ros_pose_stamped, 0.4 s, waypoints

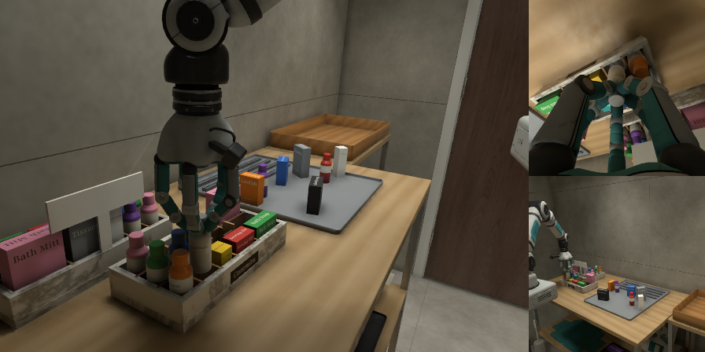R 611 302 129, 0 -1 -100, 100 -2 0, 15, tips 0 -14 146, 13 -5 146, 9 12 146, -10 13 146, -15 -5 146. Base. Camera 377 707 354, 32 -89 -32, -94 -35 5
pose: {position: {x: 0.6107, y: 0.3024, z: 0.1289}, orientation: {x: 0.715, y: 0.699, z: -0.004, w: 0.005}}
gripper: {position: 0.0148}
thumb: {thumb_x: 0.0000, thumb_y: -0.0145, thumb_z: 0.1458}
index: {index_x: 0.0133, index_y: -0.0046, index_z: 0.1461}
middle: {middle_x: 0.0091, middle_y: 0.0123, middle_z: 0.1460}
ring: {ring_x: -0.0097, ring_y: 0.0133, ring_z: 0.1458}
little: {little_x: -0.0152, little_y: -0.0046, little_z: 0.1463}
base: {forward: 0.0000, left: 0.0000, turn_left: 0.000}

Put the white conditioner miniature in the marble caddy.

pose: {position: {x: 0.6102, y: 0.3022, z: 0.0914}, orientation: {x: 0.715, y: 0.699, z: -0.003, w: 0.006}}
gripper: {position: 0.0003}
thumb: {thumb_x: 0.0000, thumb_y: -0.0001, thumb_z: 0.1372}
index: {index_x: -0.0067, index_y: 0.0016, index_z: 0.1329}
middle: {middle_x: -0.0035, middle_y: -0.0053, middle_z: 0.1322}
ring: {ring_x: 0.0024, ring_y: -0.0055, ring_z: 0.1319}
little: {little_x: 0.0067, little_y: 0.0025, little_z: 0.1313}
